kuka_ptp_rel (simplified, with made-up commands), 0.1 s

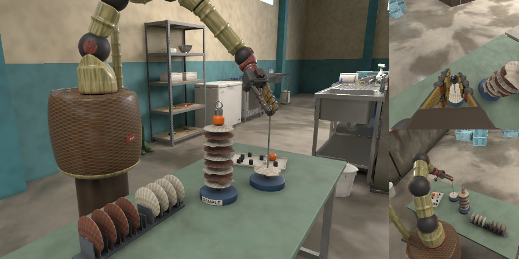R joints -30 26 44 67 -66 47 120, 734 191 313, 54 -46 -71, -65 -76 0, 19. Torso joints 373. Base. Camera 986 -879 490, -46 85 -24, 88 47 -2

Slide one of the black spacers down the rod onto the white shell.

PTP_REL {A1 -0.01, A2 1.93, A3 0.96, A4 -1.42, A5 -1.35, A6 -0.54, A7 1.94}
GRIP(9.0)
